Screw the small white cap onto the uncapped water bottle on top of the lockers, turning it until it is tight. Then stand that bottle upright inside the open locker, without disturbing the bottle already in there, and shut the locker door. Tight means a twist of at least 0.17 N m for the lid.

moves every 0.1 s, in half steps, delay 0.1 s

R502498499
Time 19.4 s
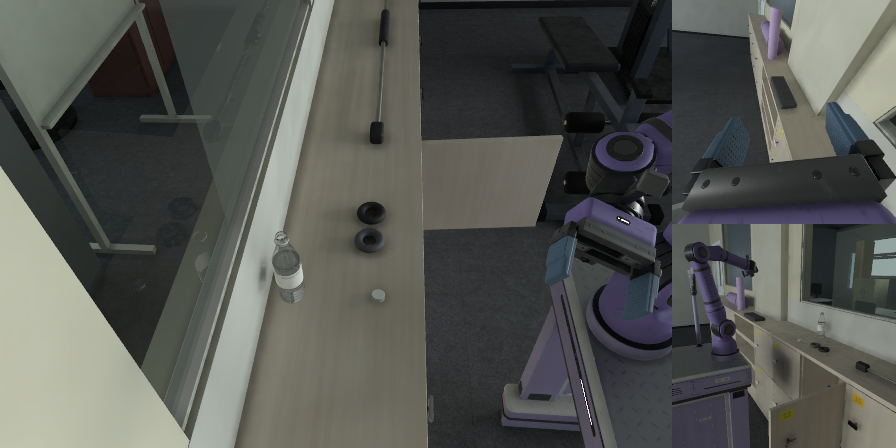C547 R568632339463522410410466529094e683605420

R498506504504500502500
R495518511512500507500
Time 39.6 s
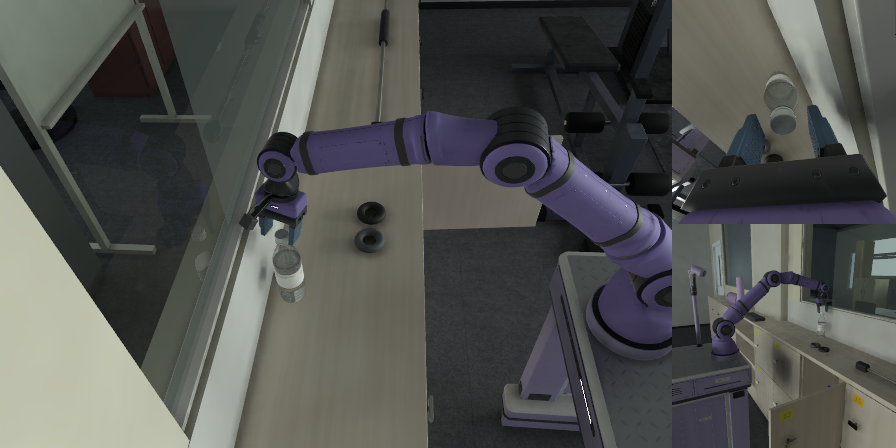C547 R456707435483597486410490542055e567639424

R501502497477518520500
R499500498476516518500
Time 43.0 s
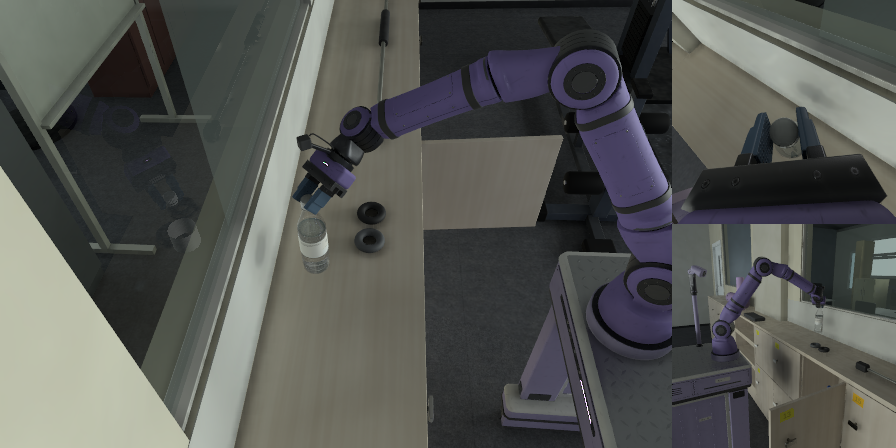C547 R469692443435556448437500578031e595621447

hold
R502496496
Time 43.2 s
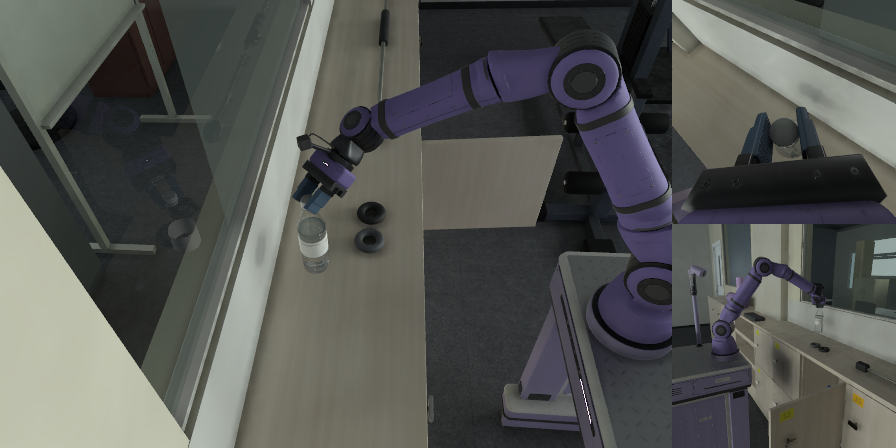C547 R469692443435556448437500578031e595621447

hold
hold
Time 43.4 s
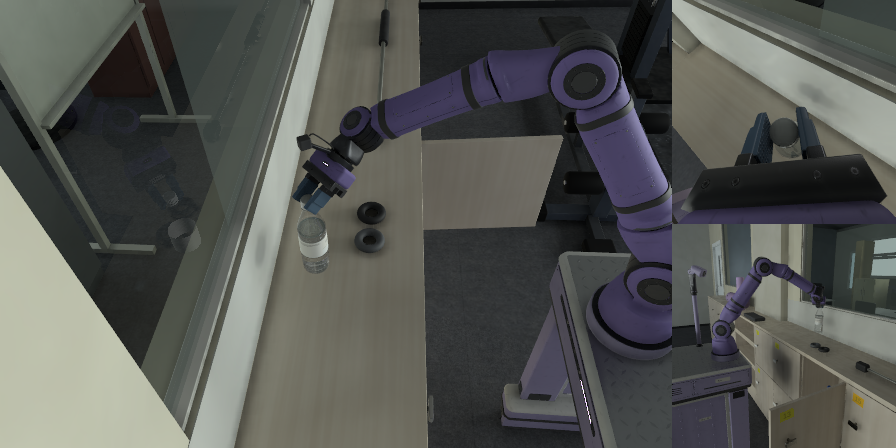C547 R469692443435556448437500578031e595621447

hold
R525496512500504500500
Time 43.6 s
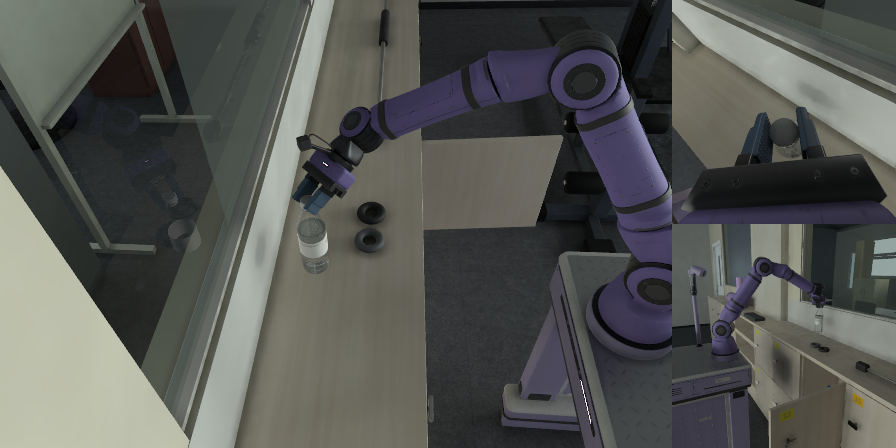C547 R469692443435556448437500578031e595621447

R548496526502508499500
R571494542502510499500
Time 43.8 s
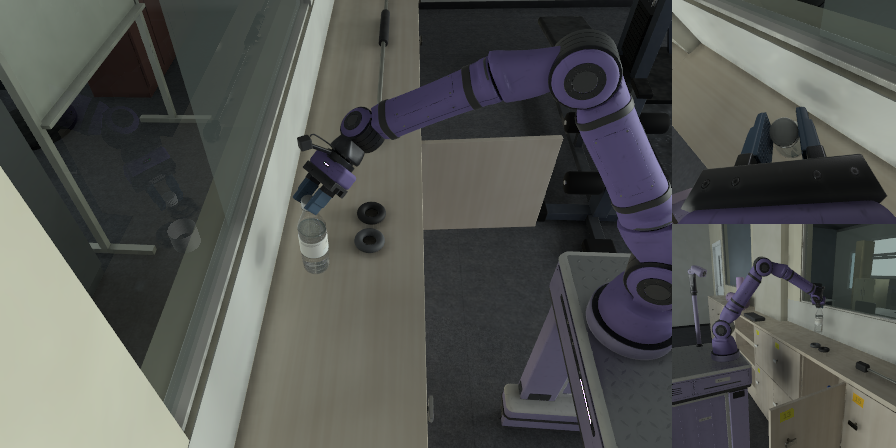C547 R472692445434556449439500579031e599619447

R583494551501512497500
R593496558501514497500
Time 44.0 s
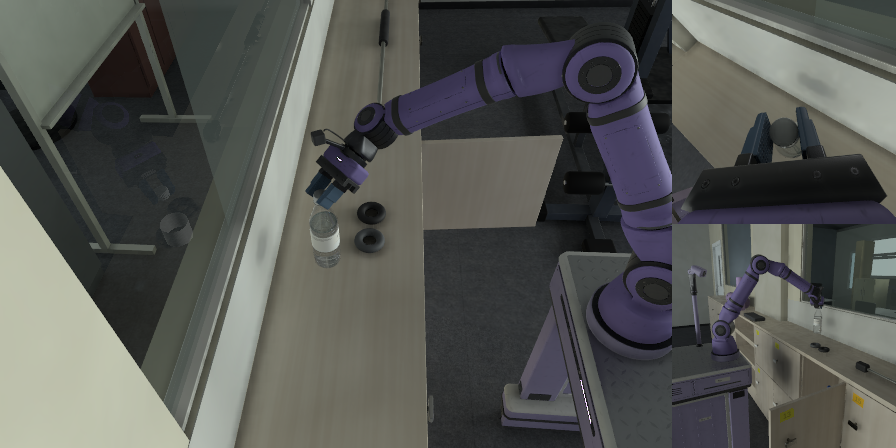C547 R478692448433556451441500581031e602617447

R597496556501514497500
R597496556502516499500
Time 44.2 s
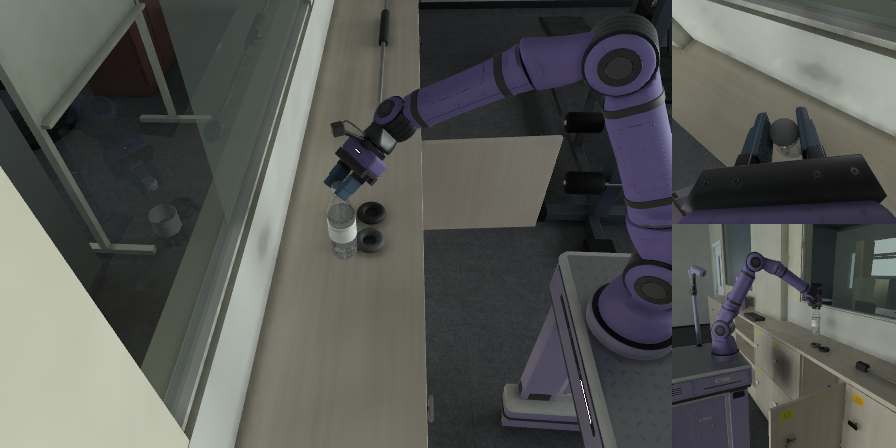C547 R490692456431557456447500585031e613612445

R596496555502516499500
R595496557502514499500
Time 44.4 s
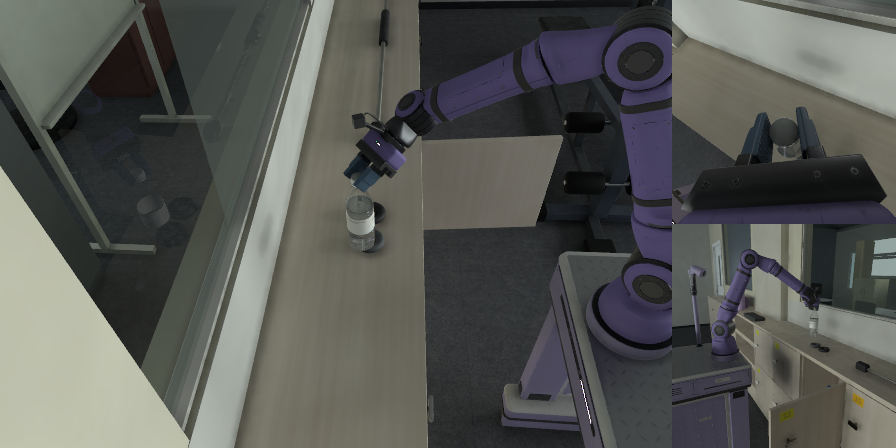C547 R500692462428558461452500588031e620609442

R595496557501514497500
R594496556500514500500
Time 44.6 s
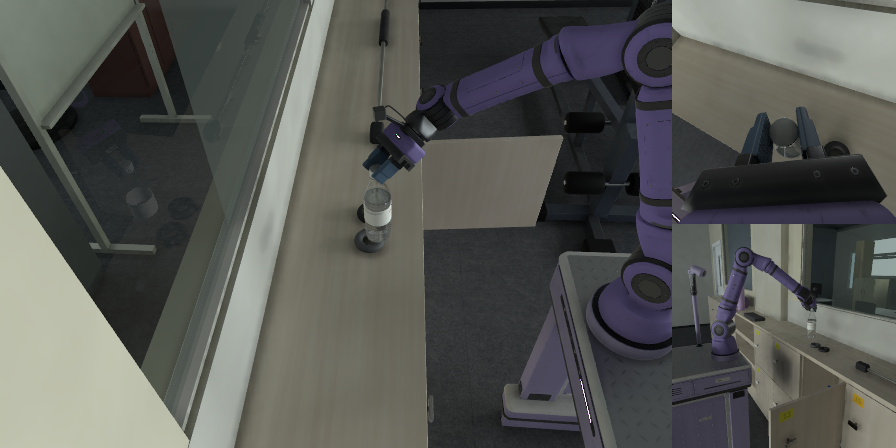C547 R511692469427558465457500590031e625607440

R594496556500516500500
R596496555500516500500
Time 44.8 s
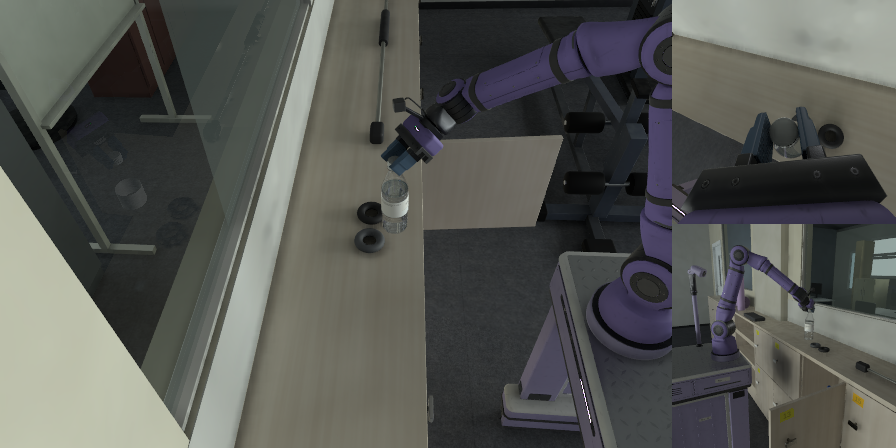C547 R521692475425558469462500593031e631605437

R593498554500514500500
R592504557499514503500
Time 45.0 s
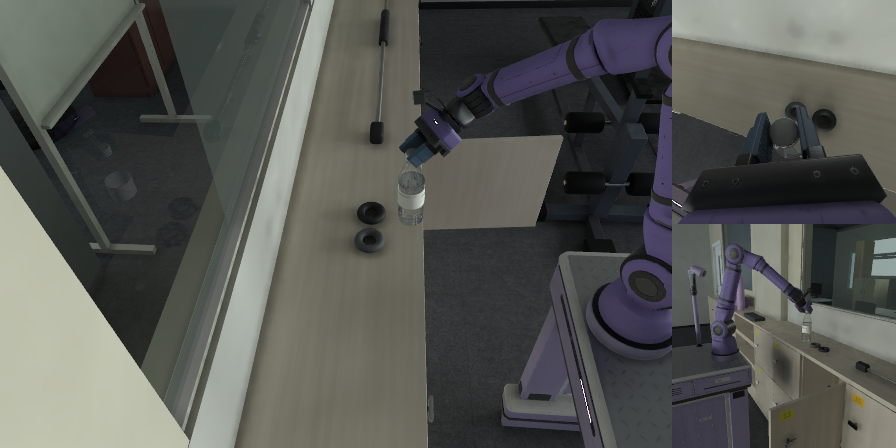C547 R531692482423558474468500595031e635604435

R589510559499516503500
R588522562500516500500
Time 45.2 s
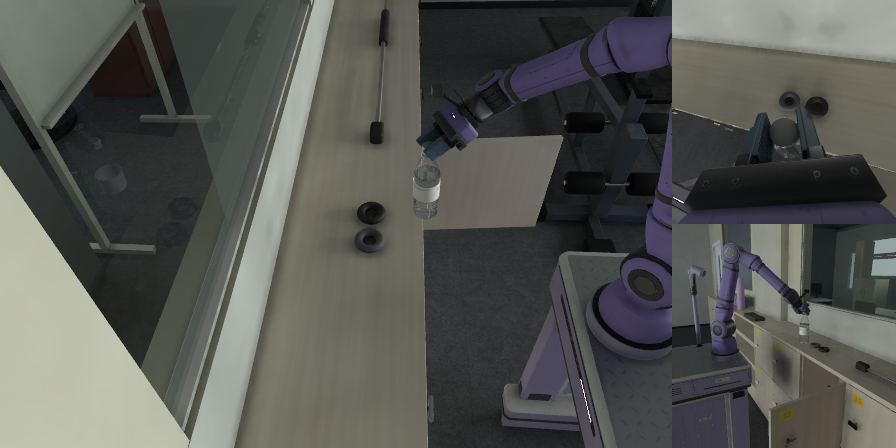C547 R538693487422558477472500596031e636604435

R581536562500516500500
R567552559500516500500
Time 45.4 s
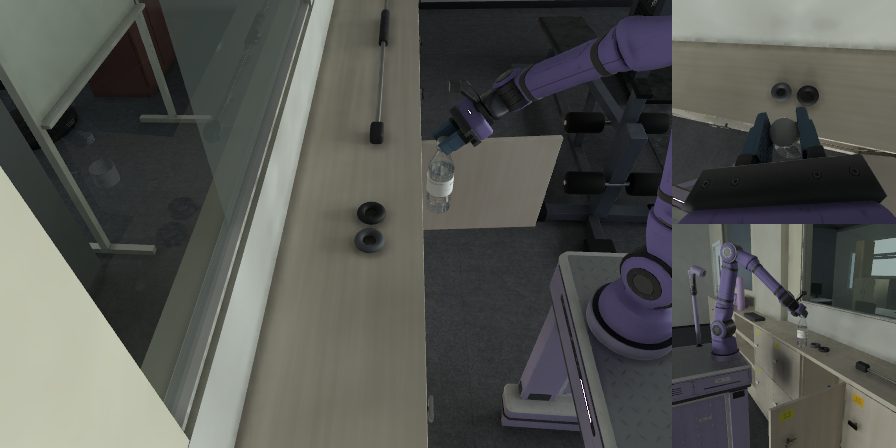C547 R550697496420557483480500598031e638604437

R554566558500514500500
R542580556500514500500e484522575
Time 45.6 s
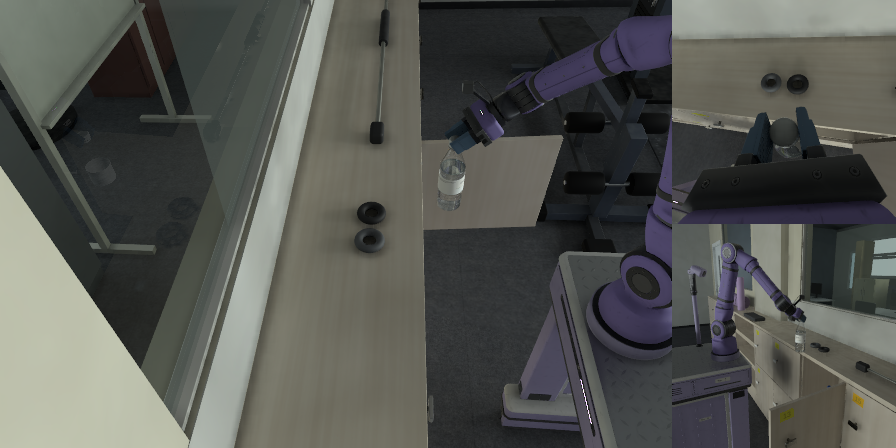C547 R557703502419557488485500599031e637605442

R530588550500514500500
R520592545500512500500
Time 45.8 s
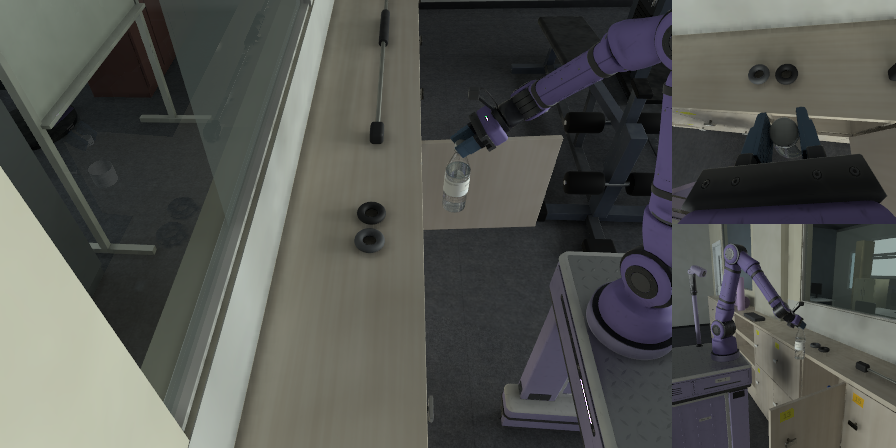C547 R561713508418557492491500600031e635608452

R512594540500510500500
R507598541502510499500
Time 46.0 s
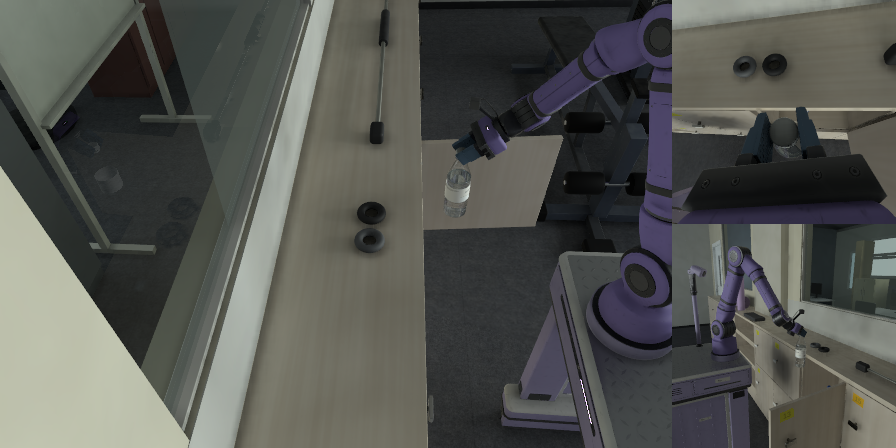C547 R562724513418557496495500600031e631613462

R506596539502510499500
R505596537500512500500
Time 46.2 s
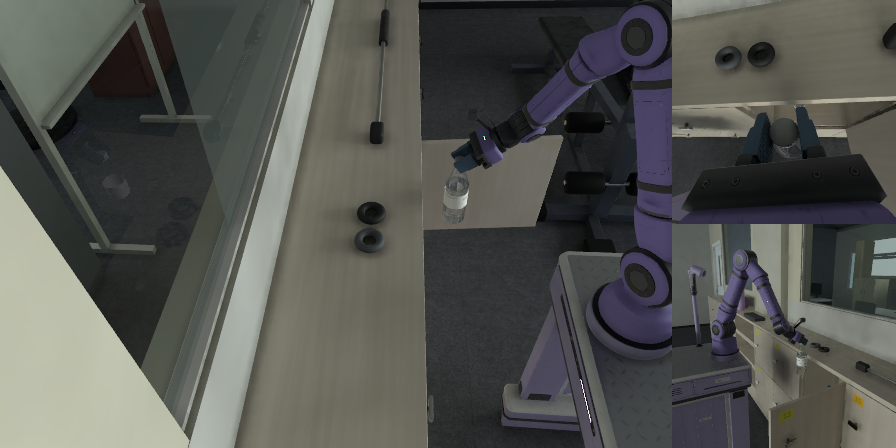C547 R563735518418557499499500600031e628619471

R507596536499512498500
R508596538500510500500
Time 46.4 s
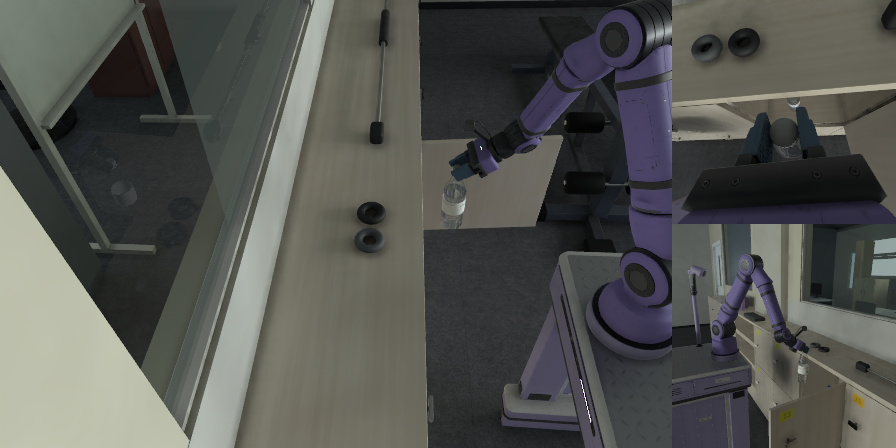C547 R563747522418557502503500600031e624626481

R508594538502510499500
R506594539500510500500
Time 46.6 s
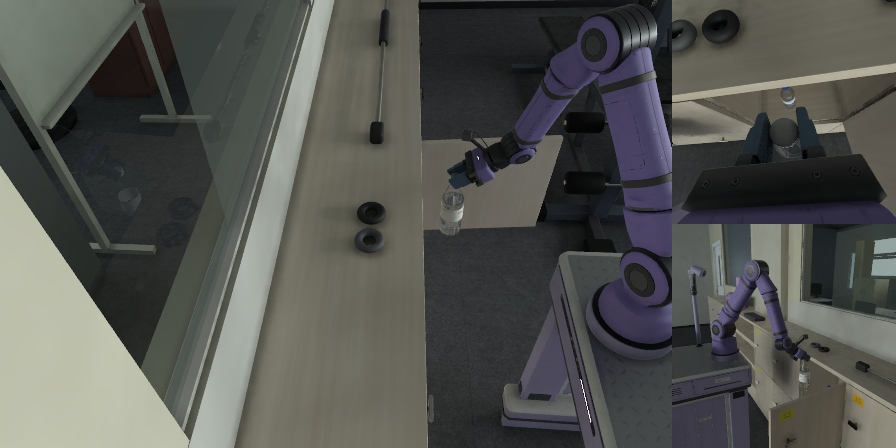C547 R564758527418557505507500600031e621634490

R505594537500510500500e481582573
R507596536501512502500e483584569
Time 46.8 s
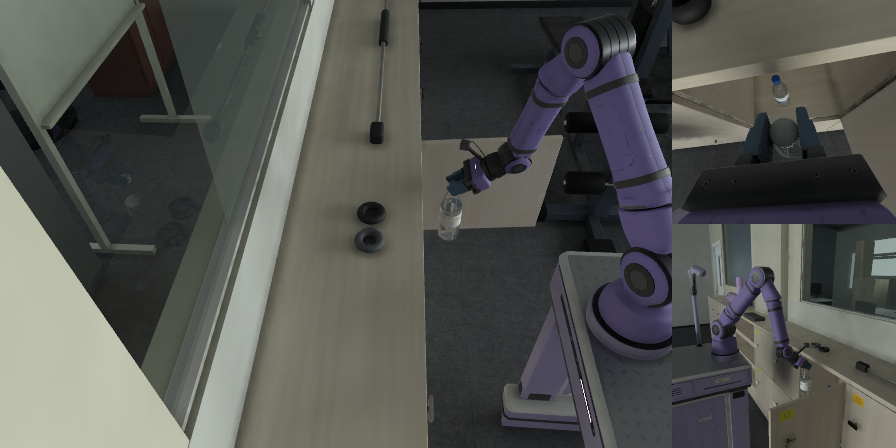C547 R564766530419558508510500600031e619638494

R505594537501512502500e481588563
R502594539501510502500e482590557
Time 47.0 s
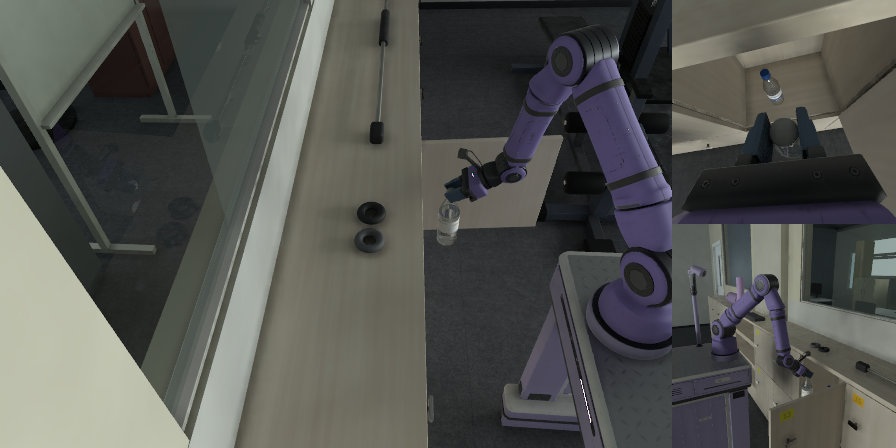C547 R564780536419557512515500599031e616653505

R497592540501510502500e482592550
R484590541501510502500e478592543
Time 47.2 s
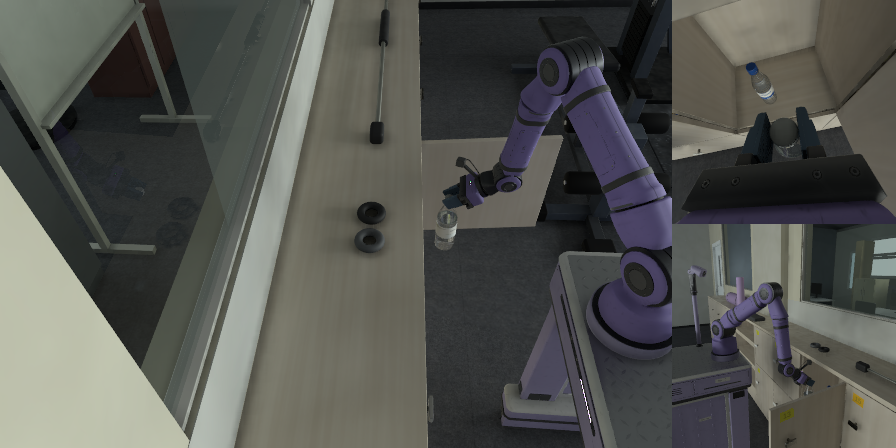C547 R564791540419557515519500598031e614663511

R468584542501508502500e473590535
R446570542500508500500e467582522
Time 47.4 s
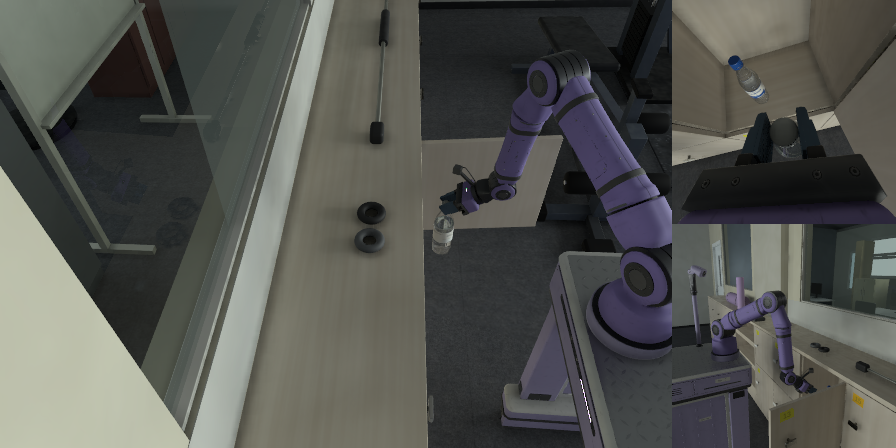C547 R562802545419556518522500598031e611674515

R426554541500506500500
R410530538501504502500
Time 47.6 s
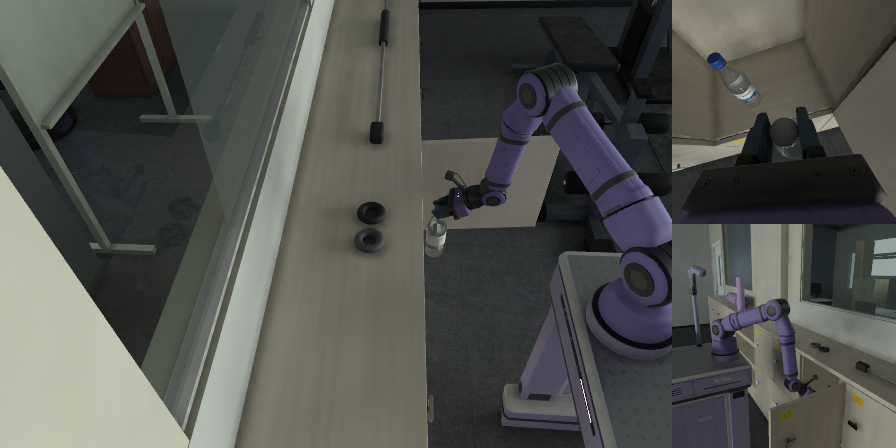C547 R555810550420556520525501597031e607682516

R402512533
R394500529
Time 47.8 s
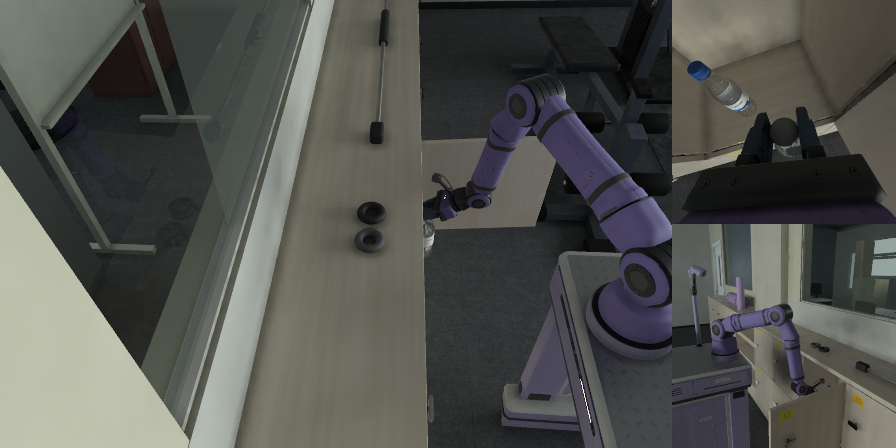C547 R548813553420556521526500597031e605684516

R398496526
R407498523
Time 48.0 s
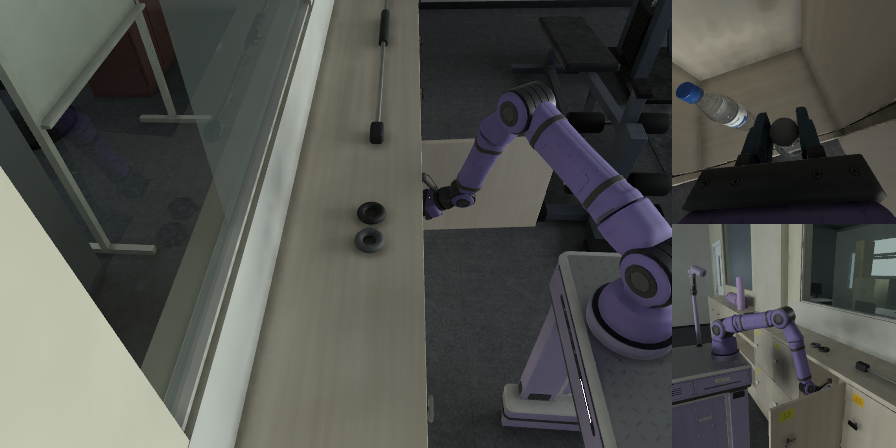C547 R533814557420556521526501597031e598690514

R419504519
R452512510
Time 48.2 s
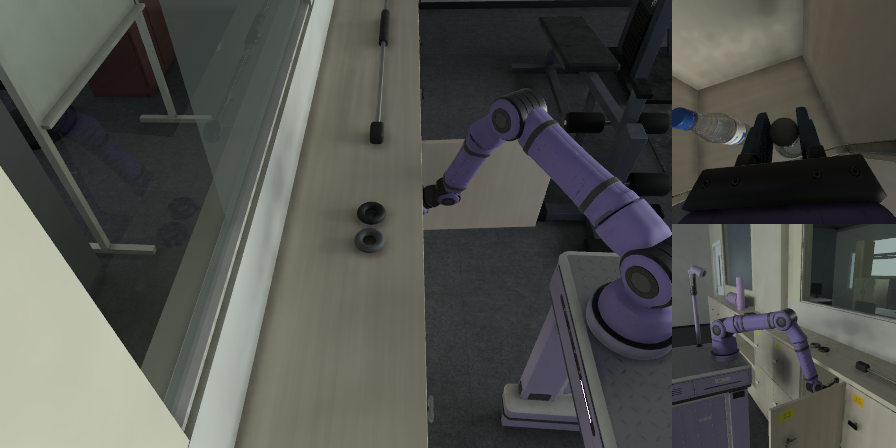C547 R524815560420556521526501597031e594694513

R482516505
R497508499
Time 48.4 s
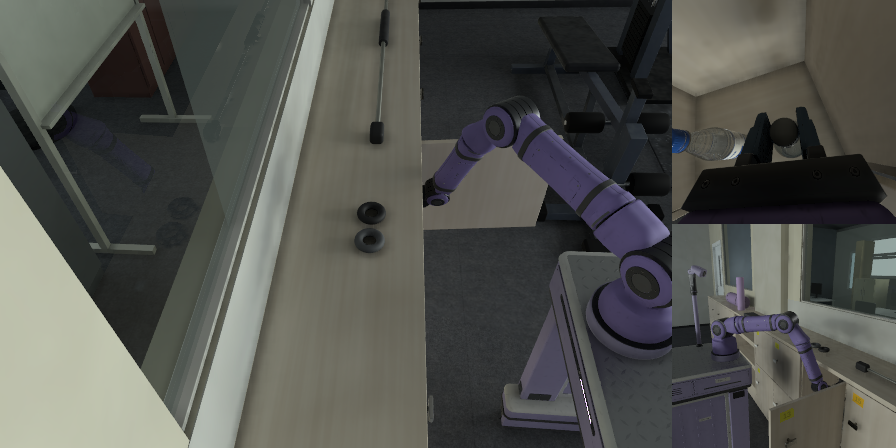C547 R520818561420556521526501597031e593698513

hold
R501498497
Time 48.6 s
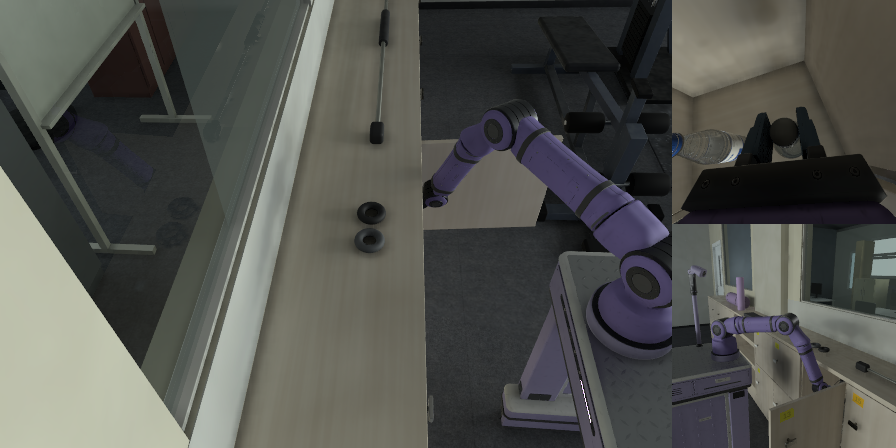C547 R519818561420556521526500597031e592698513

hold
R501500497500500500526
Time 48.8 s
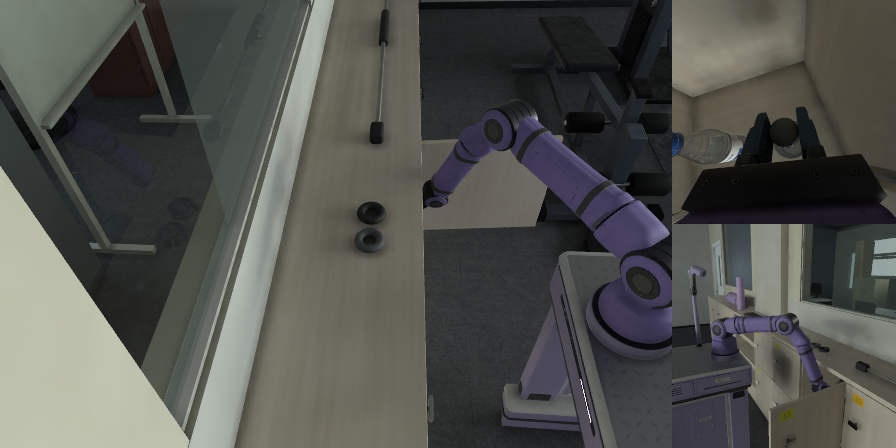C547 R519818561420556521526500597031e592698513

hold
hold
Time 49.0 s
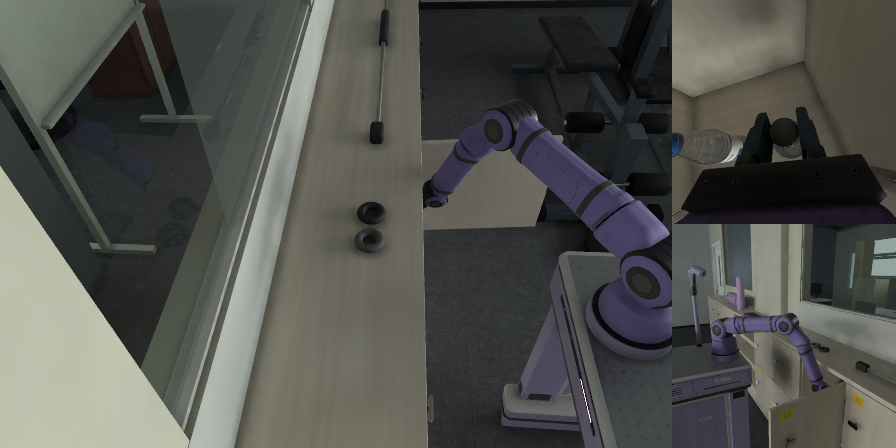C547 R519819561420556522526500597045e592698513

hold
R505496497
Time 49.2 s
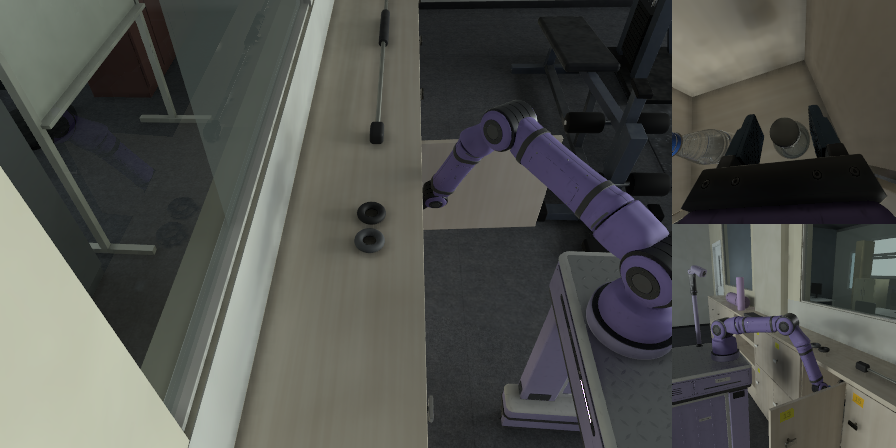C547 R519819561420556521526500597057e592698513

R523494492
R546490486
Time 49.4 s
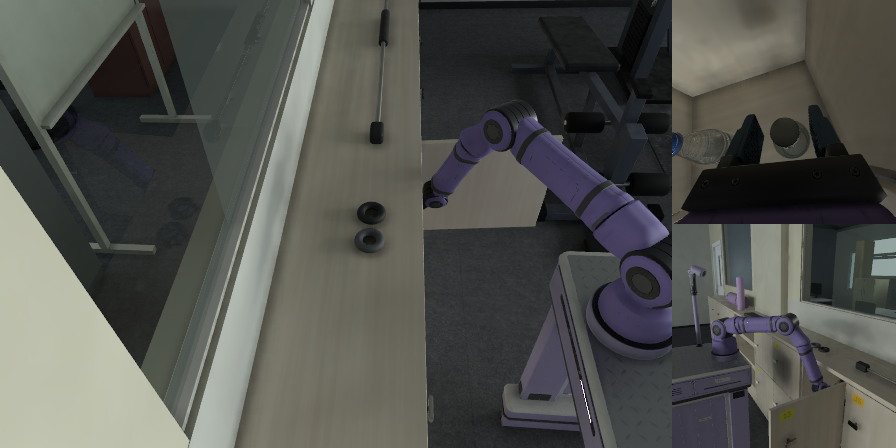C547 R520819561420556521526500597057e593697513

R572490482
R591492474
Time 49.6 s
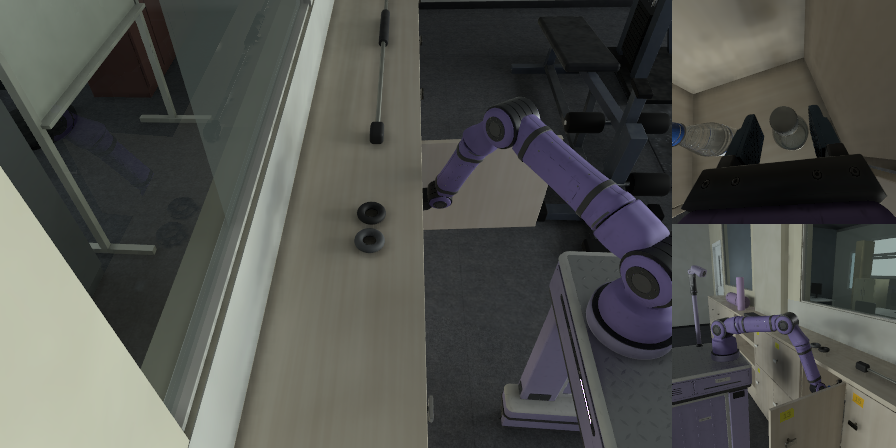C547 R526818559420556522526500597057e596694514

R598490474
R602488474500500500497
